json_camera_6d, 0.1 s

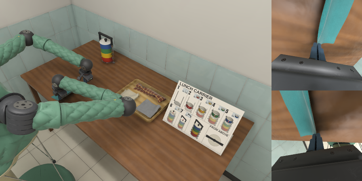R -556 52 1577, -23 56 80, 72 65 -24, 2. L -402 -68 1707, -24 56 80, -72 -65 24, 2. Base. Camera 1931, -1 -74 -68
{"right": {"position": [-0.556, 0.052, 1.577], "rotation": [0.653, -0.517, 0.553, 0.720, 0.650, -0.243], "gripper": 0.002}, "left": {"position": [-0.402, -0.068, 1.707], "rotation": [-0.651, 0.516, -0.556, -0.721, -0.650, 0.241], "gripper": 0.002}, "base": [0.000, 0.000, 0.000]}

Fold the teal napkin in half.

{"right": {"position": [-0.540, 0.068, 1.573], "rotation": [0.653, -0.515, 0.555, 0.712, 0.669, -0.216], "gripper": 0.004}, "left": {"position": [-0.387, -0.053, 1.704], "rotation": [-0.651, 0.520, -0.553, -0.714, -0.667, 0.212], "gripper": 0.004}, "base": [0.000, 0.000, 0.000]}
